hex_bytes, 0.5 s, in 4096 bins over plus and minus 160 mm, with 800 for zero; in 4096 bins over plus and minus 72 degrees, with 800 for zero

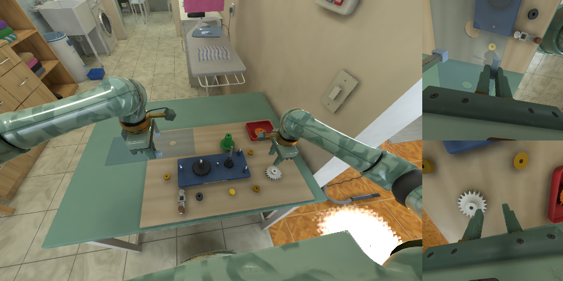R 256 537 346, 1 100 4, -15 -4 99, 38. L -186 409 280, 0 100 -1, 15 -1 -99, 11. Base. Head -10 51. Camera 602, 0 78 63, 100 0 0

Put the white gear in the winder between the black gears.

8356408218167FF800A83800800800800800800FF9800800800800800
